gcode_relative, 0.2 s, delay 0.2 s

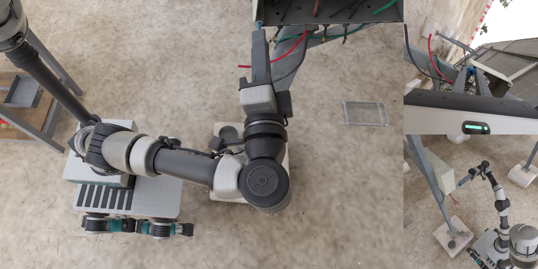R 528 58 1119, -2 100 1, -35 -1 94, 24. Camera 465 -306 1498, -8 41 -91, 100 8 -5

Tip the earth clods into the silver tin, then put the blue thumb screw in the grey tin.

G91 G1 X0.4 Y-0.8 Z-0.6 A0.6 B-25.7 C-0.2 S14.8
